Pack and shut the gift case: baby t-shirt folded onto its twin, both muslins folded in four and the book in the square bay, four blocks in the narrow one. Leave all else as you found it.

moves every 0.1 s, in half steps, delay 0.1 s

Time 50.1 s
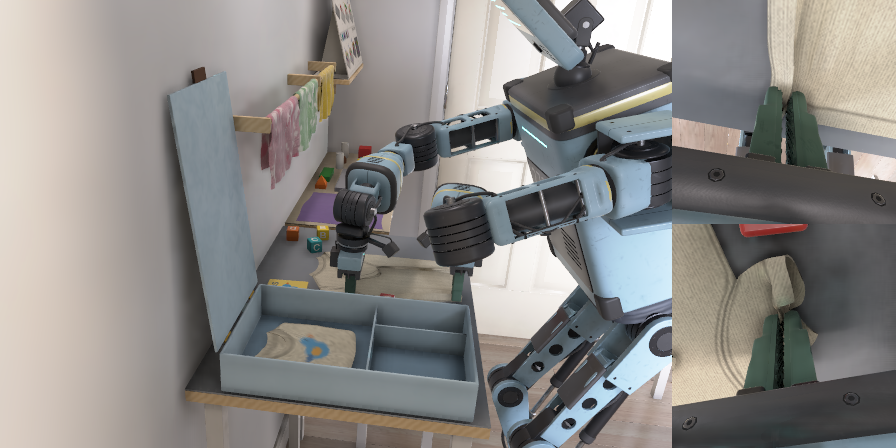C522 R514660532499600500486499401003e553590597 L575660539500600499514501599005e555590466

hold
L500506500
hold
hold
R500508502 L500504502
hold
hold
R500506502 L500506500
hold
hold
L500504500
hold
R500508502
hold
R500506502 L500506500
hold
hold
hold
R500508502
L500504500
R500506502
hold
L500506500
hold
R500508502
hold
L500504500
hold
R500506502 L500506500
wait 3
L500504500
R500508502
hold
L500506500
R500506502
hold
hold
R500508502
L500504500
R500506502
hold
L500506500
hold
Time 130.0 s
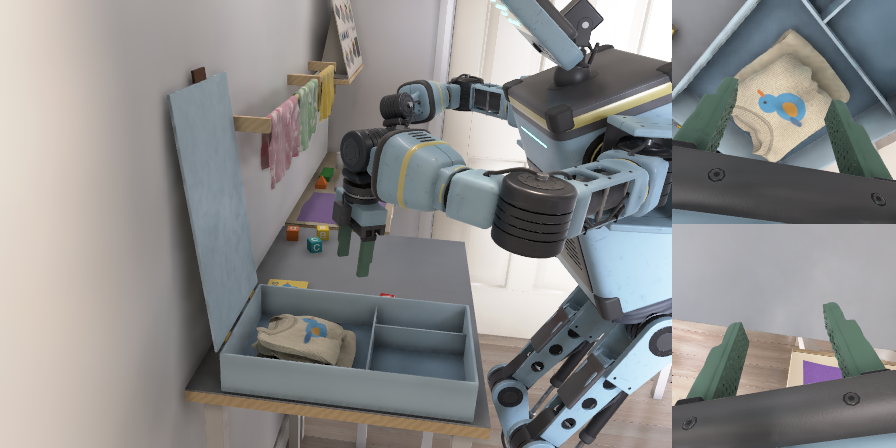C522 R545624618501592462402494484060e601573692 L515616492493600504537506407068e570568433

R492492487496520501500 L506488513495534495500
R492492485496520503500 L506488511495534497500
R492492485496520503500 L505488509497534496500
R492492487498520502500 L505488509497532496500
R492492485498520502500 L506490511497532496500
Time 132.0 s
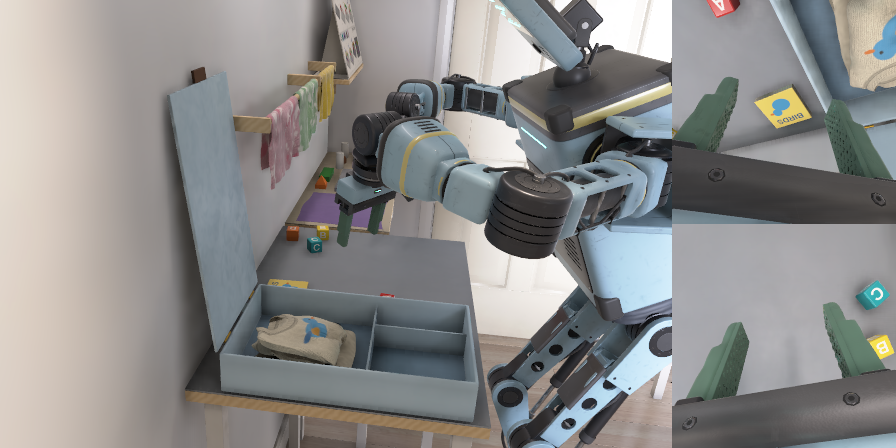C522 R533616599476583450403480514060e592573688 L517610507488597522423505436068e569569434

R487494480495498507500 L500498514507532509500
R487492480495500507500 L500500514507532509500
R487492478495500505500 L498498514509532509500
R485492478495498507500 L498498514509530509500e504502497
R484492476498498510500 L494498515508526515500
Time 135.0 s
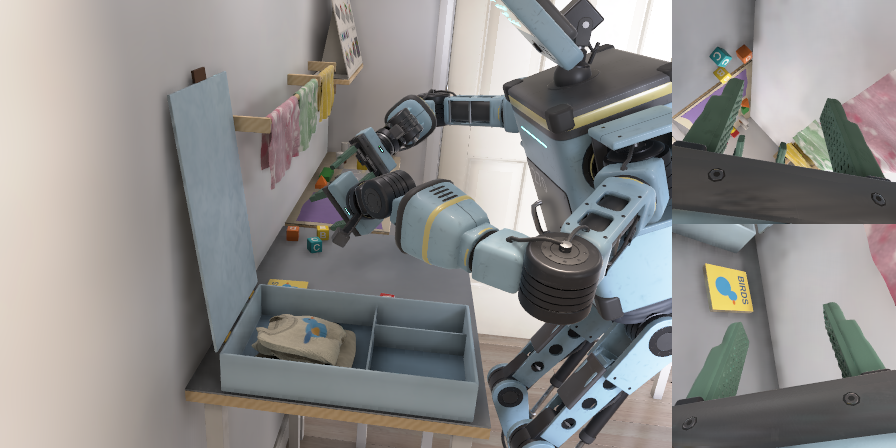C522 R506603571429540443446416508060e575584673 L499603523447540575446416507061e581589425

R482488501505500534500 L484490502505500532500
R486488498502498530500e514576488 L484490502504500530500
R487488496502498526500e526618474 L486492500504500526500
R488492502502502524500e536634458 L488494502503500522500
R486488504502502528500e546640441 L488490502504500526500
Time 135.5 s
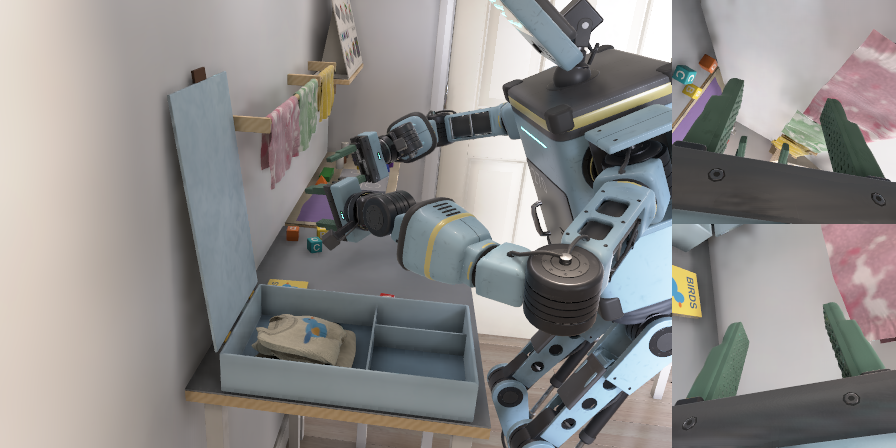C522 R502599570421521443472404504060e580607668 L495600523439521576472404504061e582593426

R485490506504502530500e552636428 L488492500504500530500
R485490506505502532500e551612424 L488490500505500532500
R486490504503502534500e548586430 L488490502505500534500
R488490504503502536500e540562443 L488492502505500534500
R488490504503502536500e530542457 L488490502505500534500
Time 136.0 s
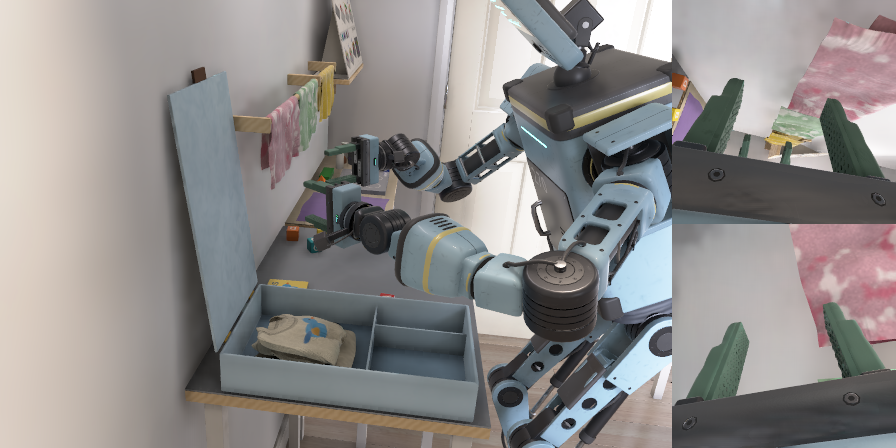C522 R499597572417500444500400500060e593634650 L492597523436499577501400499061e582595427

R490490501505500534500e522528468 L490490501505500534500e494518513
R492490499505500534500e513518480 L490492501505500534500e492522515
R492490499503500534500e508512487 L492492501505500534500e489518518
R490490501503500534500e503506491 L492490501505500534500e487514518
R490492501505500534500e497500496 L492492503505500534500
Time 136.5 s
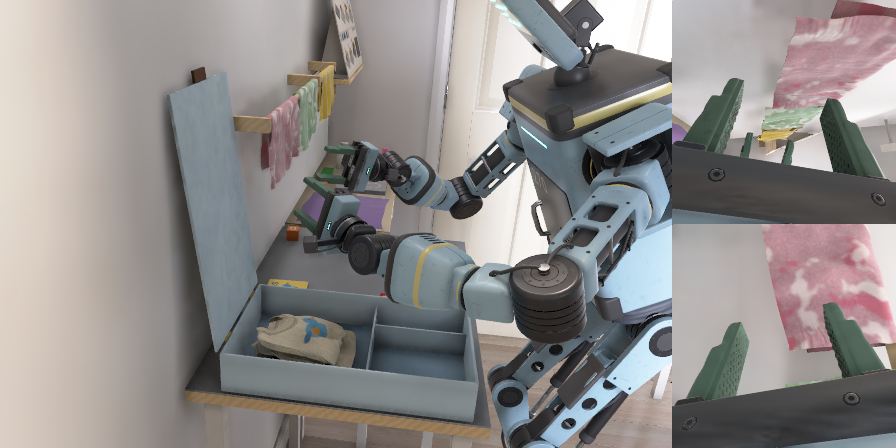C522 R496594572421475444533406495060e596639645 L489594524440475576533406495061e579599432

R492494501505500534500 L492494503505500534500
R492492501503500534500 L492494501505500534500
R494494501505500534500 L492494501505500534500
R494496501505500534500e477480511 L492494501505500532500
R494496501505500532500 L494496501504500530500
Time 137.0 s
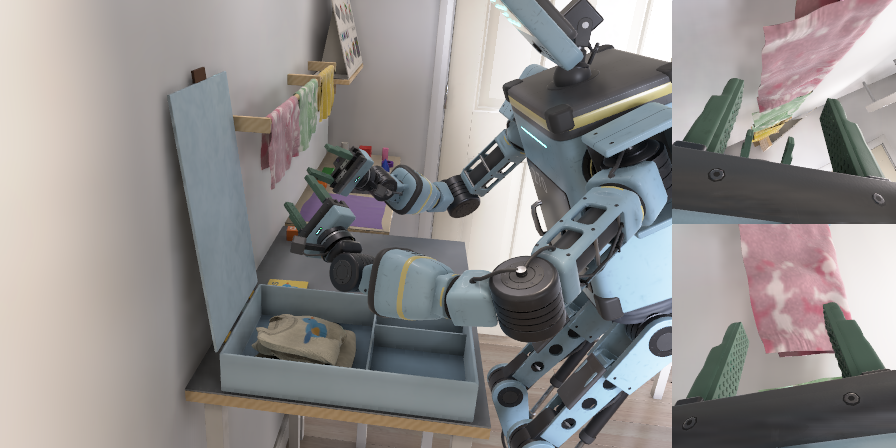C522 R494593572433454442561421491060e592636646 L487592524452453574562422490061e574604440

R494496501504500524500e477480509 L496496501504500524500
R498498500502500516500 L498498502502500516500
L500496500501500508500
R500500498500500502500 L500498500
R500500498
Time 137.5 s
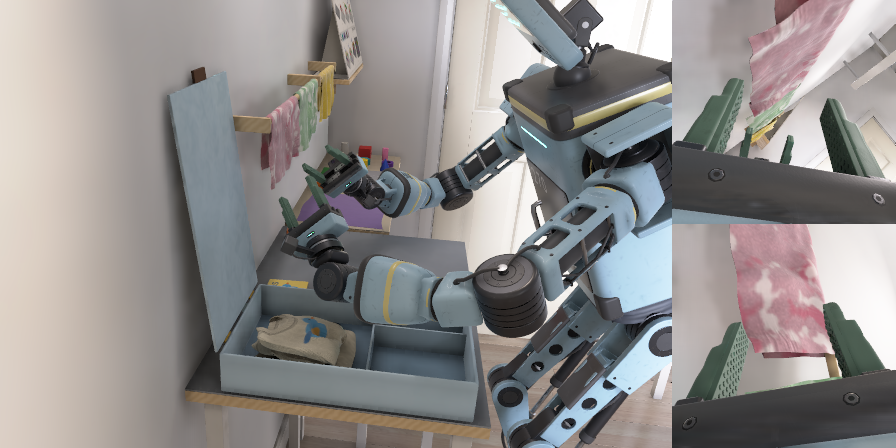C522 R493592573441445441573433489060e589633647 L486592524461444573573433489061e571605444

R500500500
hold
R496500501e493492507 L496500501
R492500501e489488508 L492500501
R482498503e482484505 L486500502
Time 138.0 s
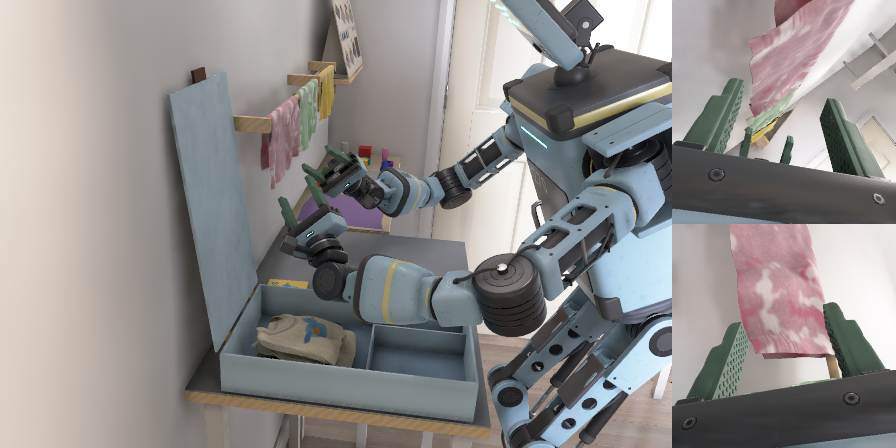C522 R492592572441445441574433489060e588632648 L485591524460445573573433489061e571605444

R474498502e476478504 L478500503500498500500
R472498502e472474504 L474500504
R470498504e473474506 L474498504
R470496504e472474504 L476494504498500500500
R474490504e476478502 L478490503
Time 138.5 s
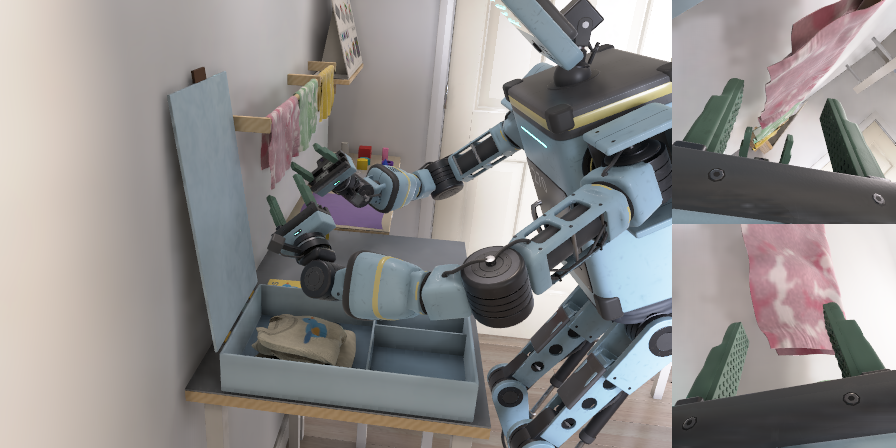C522 R484591574441445441574433489060e580625649 L479591525460445573573433490061e567604449

R482490503e482482501 L484490502
R488494500e488486502 L490494501
hold
L498498500
hold
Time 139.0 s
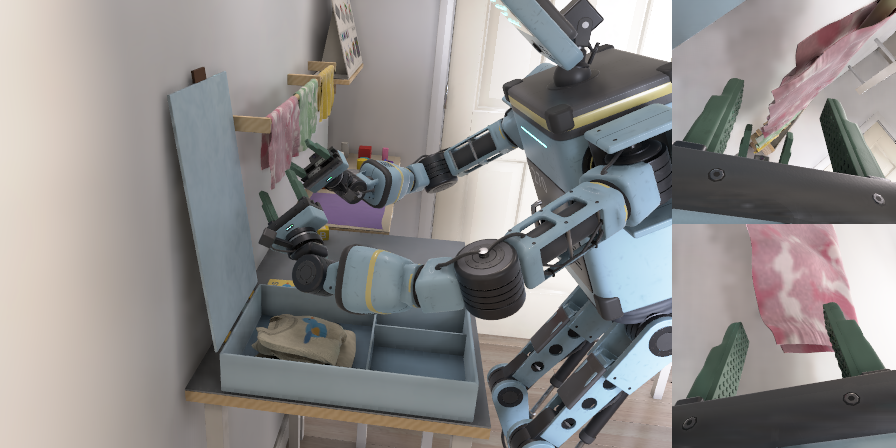C522 R481589574441445441574433489060e577622650 L476589526460445573573433490061e565602451

hold
R500500500498498500486 L500500500500500500484
hold
R500500500500500500500
hold
hold
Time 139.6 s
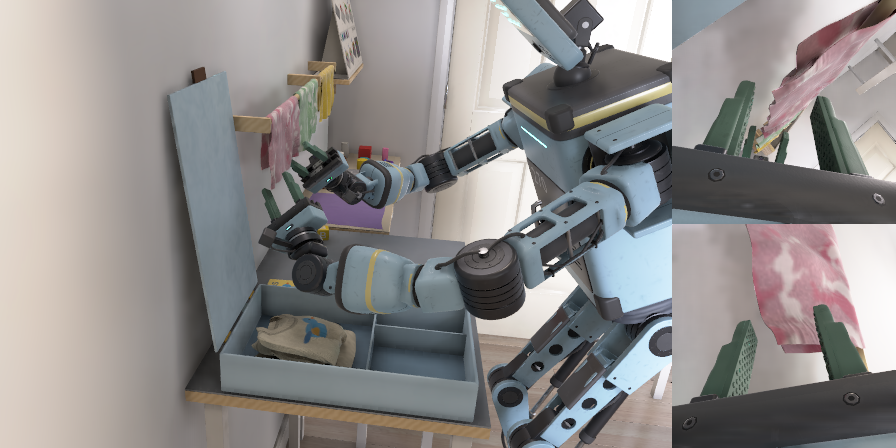C522 R481589574442444441574433490046e577622650 L476589526460445573573433490045e565602451

R500500500500500500485 L500500500500500500485
hold
hold
hold
R500500500500500500488 L500500500500500500488
hold
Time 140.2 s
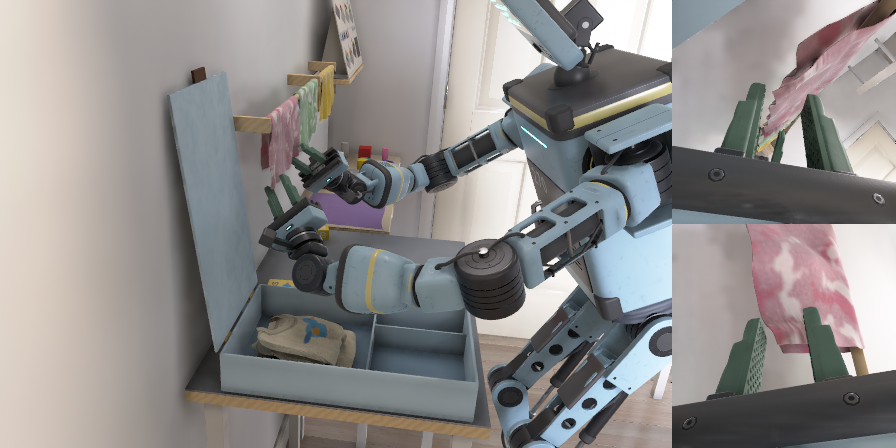C522 R481589574442444441574433490024e577622650 L476589526460445573573433490023e565602451

hold
hold
hold
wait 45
R500500500500500500491 L500500498500500500491
R500500500500500500491 L500500498500500500491
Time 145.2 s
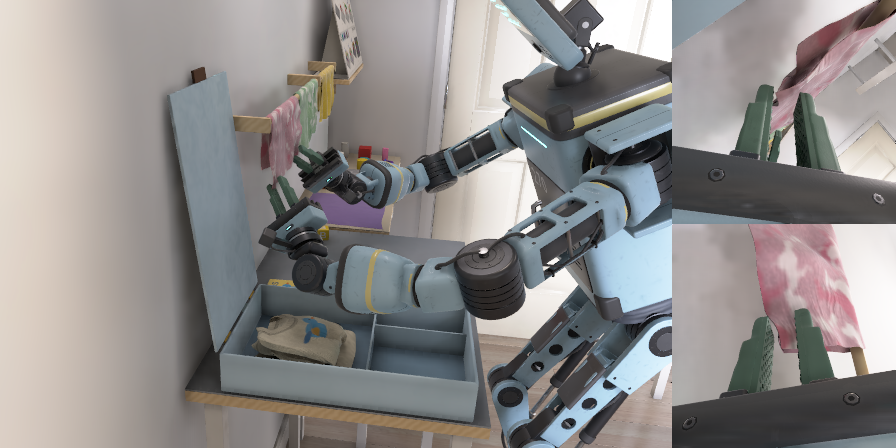C522 R481589574442444441574433490018e577622650 L476589526460445573573433490013e565602451

R500500500500500500491 L500500500500500500494
R500500500500500500491 L500500500500500500492
hold
L500500500
hold
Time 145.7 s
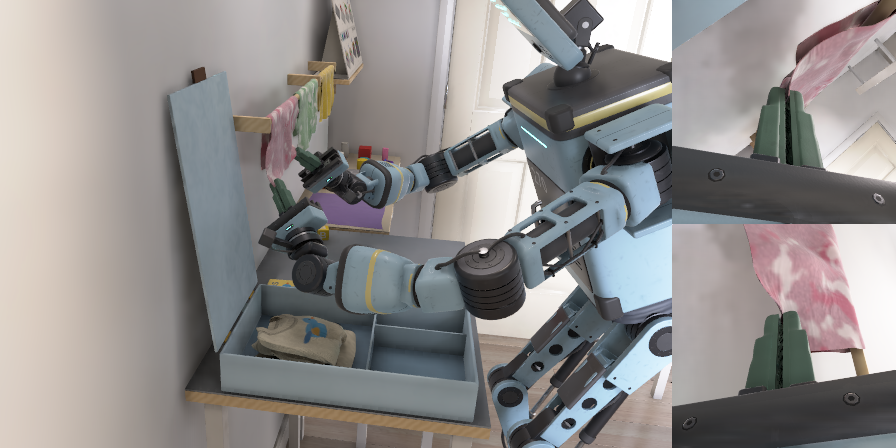C522 R481589574442444441574433490002e577622650 L476589526460445573573433490001e565602451

hold
hold
hold
hold
hold
hold
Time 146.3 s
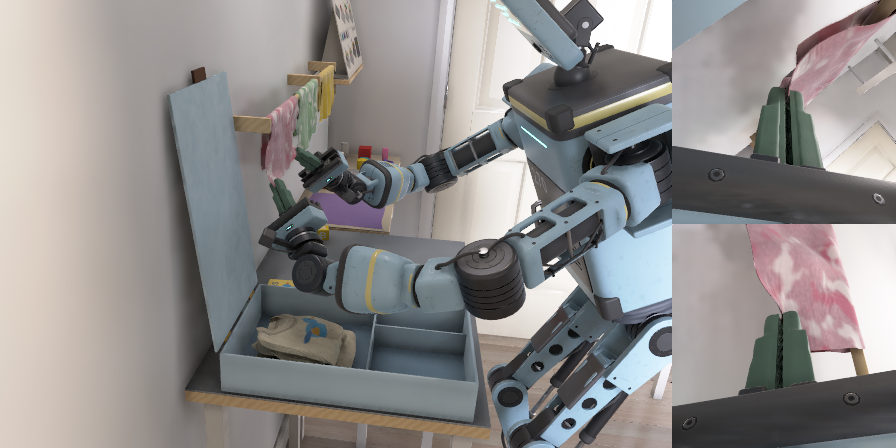C522 R481589574442444441574433490002e577622650 L476589526460445573573433490001e565602451

hold
hold
R506496499499500496500 L506496499500500498500
R516490500499500490500 L516490498499500492500
R534482497498500484500 L529482494500500484500
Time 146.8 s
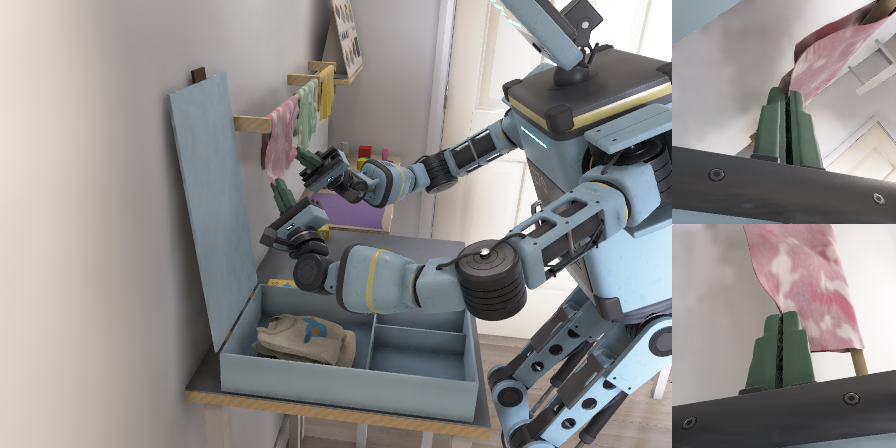C522 R483588574440446441571430490002e579623651 L478588525458446573571431490001e567602448

R546476495497502480500 L540476494499500480500
R550472495498502476500 L544472494496500476500
R548468495498500474500 L542468494496500474500
R542464496496498474500 L535466493496502474500
R534464497496500472500 L529464494496502472500
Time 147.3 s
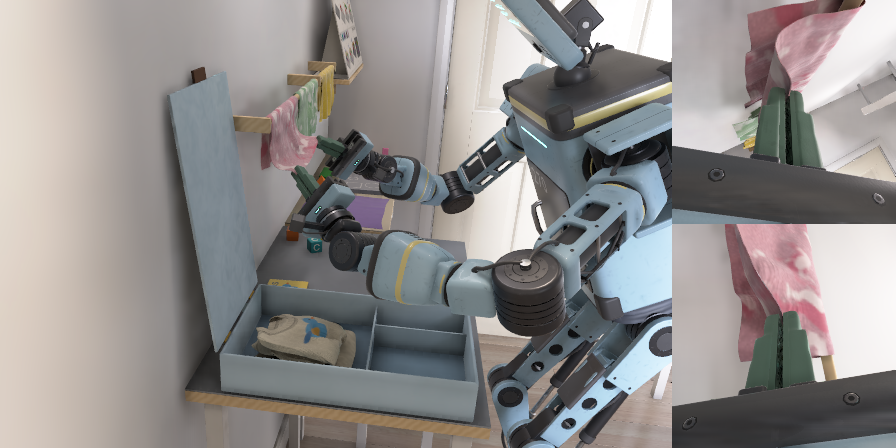C522 R496580572429460442554416492002e592638641 L489580524448459575554416492001e577598433

R526464498496502472500 L526462496496500472500
R522464497496500472500 L524462496496500472500
R522462497496500470500 L522462497496500472500
R522462497498500470500 L522460499496500472500
R520462497498500472500 L522460499496500472500
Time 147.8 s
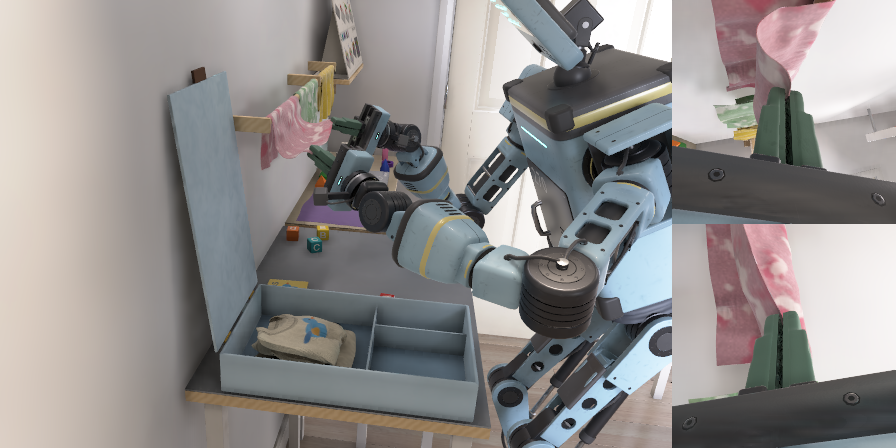C522 R503570571420478444529404496002e591642619 L496570523439478576529405496001e582595427

R520460497496500472500 L522460497498500472500e505530509
R518460497496500470500 L518460497498500470500e495512509
R516462498498500470500 L514460498496500470500
R512460498498500472500 L510458499496500472500
R510458499496500472500 L508458499496500472500
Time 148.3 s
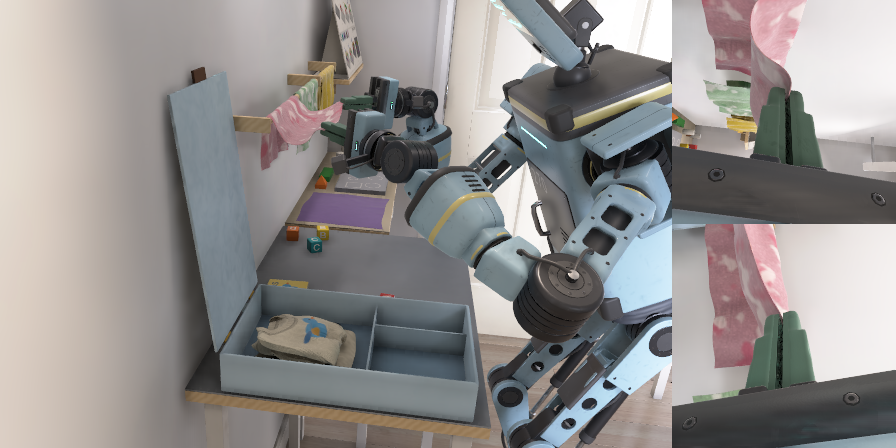C522 R507558571417498444502400500002e577632611 L501559522436498577503400499001e581595428

R508460499496500470500 L508458501496500472500
R508460499498500470500e441430497 L508458499496500472500
R510460499498498472500e442424515 L508456499496500470500
R510460499496498472500e447422522 L508456501496500470500
R510458501496500472500e451418521 L510458501496500472500
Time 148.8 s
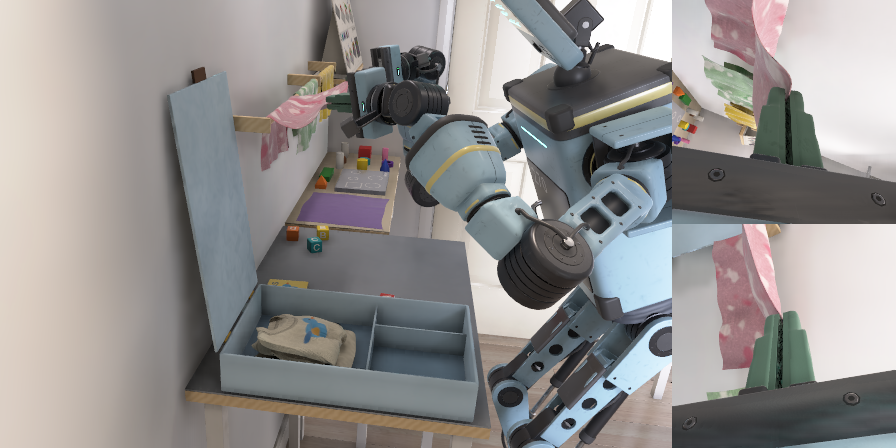C522 R510548571419517444478403503002e564617610 L503548522438516577478402503001e576585429

R514454498498500472500e457412521 L514454500496500472500
R518454497498500472500e463410526 L518452497496500472500
R520456497496500474500e470414527 L520454497496500474500
R512474500497500482500e483448519 L512472498498500484500
R504490499 L504490501499500494500
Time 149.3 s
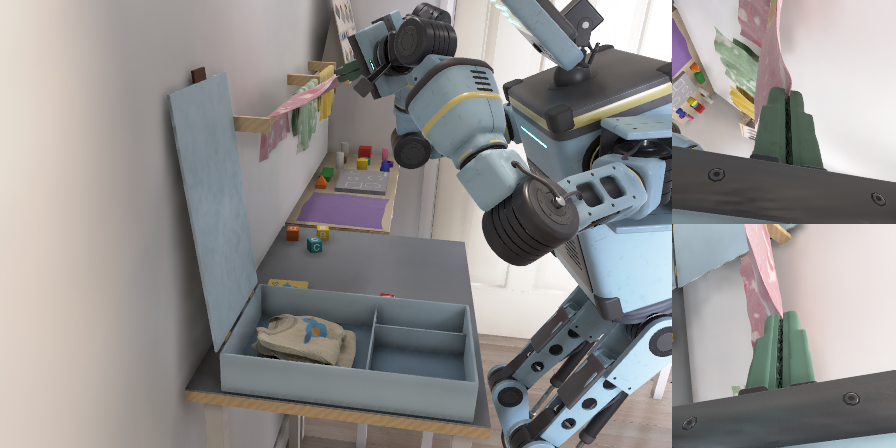C522 R514536570426535443453412507002e552592617 L507536522444535575454411507001e570570434

hold
hold
hold
R512480500498500488500e492462513 L512478498500500488500
R522462499496500476500e487426524 L522460499498500476500
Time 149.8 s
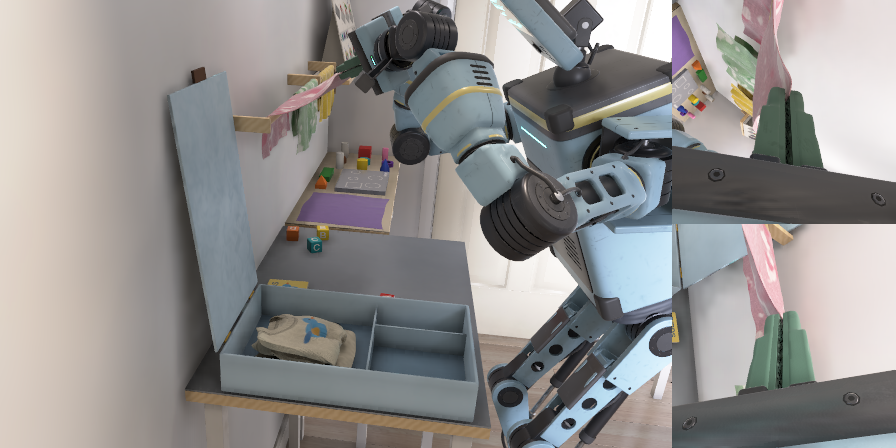C522 R515534570427538443450414507002e551588618 L508534522446537576450413507001e569568434

R531466504498500472500e489426524 L531464502496500472500
R532486509498500470500e496446527 L531484507494500471500
R532506513496500470500e502466540 L532504513496500470500
R535520517496500472500e506482552 L537520519496500472500
R537534519496498472500e508498553 L535534521496500472500
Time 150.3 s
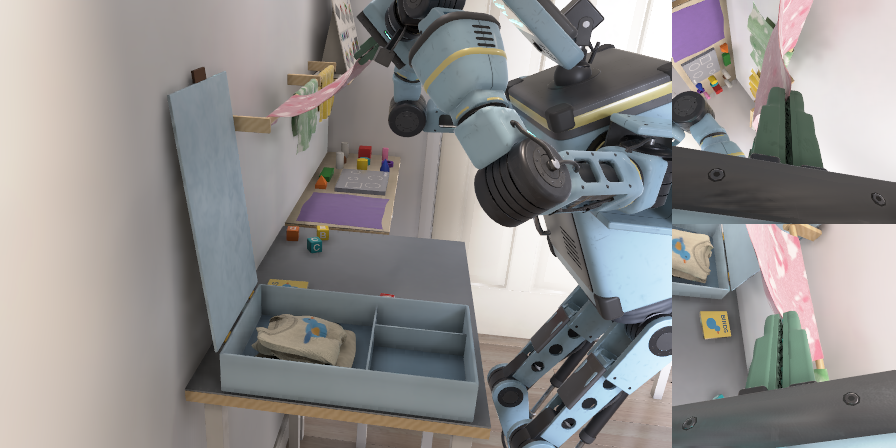C522 R524531573439554442429431510002e550575628 L517531524458553573429430510001e567559438

R537538521496498472500e510506551 L535538521496500472500
R532546522496500474500e514514555 L533546521496500474500
R528552522496500474500e521516562 L530552522496500476500
R526556522496498476500e526522567 L528556522496502476500
R526562522498498476500e531524570 L526560522496502476500
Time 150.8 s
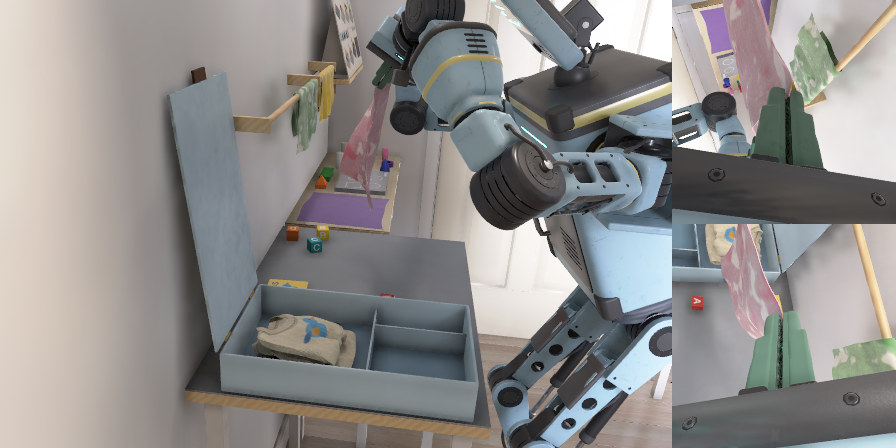C522 R533544579454564439414450512002e555579645 L526544530472564571415449512001e566562439

R524564523498500476500e535524572 L522564523496500476500
R524562523497500478500e541520571 L524562523499500478500
R523562521496500476500e545520568 L524562523497500478500
R521562521496498476500e548516566 L523562521497500478500
R521562519497498480500e546526552 L521562519497500480500
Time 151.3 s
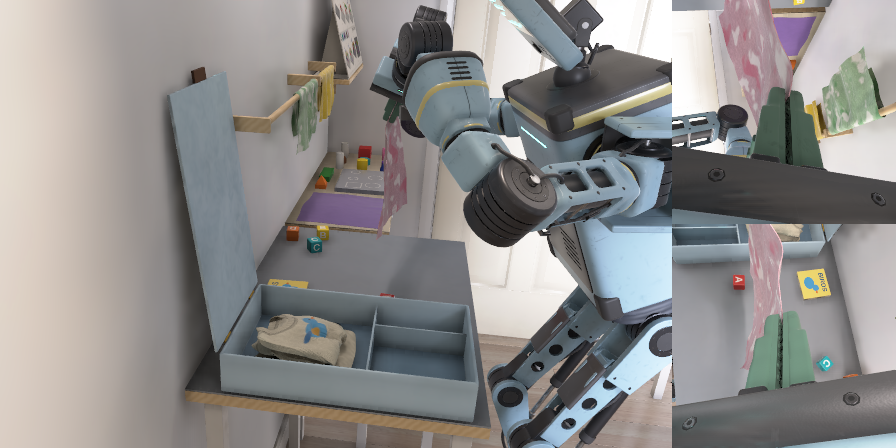C522 R539560584467571437406468513002e564584660 L532560536485570569406467513001e565567440

R519564519498500484500 L519564519497500482500
R517562518498500484500 L519562517498500484500
R516564516498500484500 L516566516498500486500
R516560516498500486500 L516562514498500486500
R516556514498500488500 L516556514498500486500
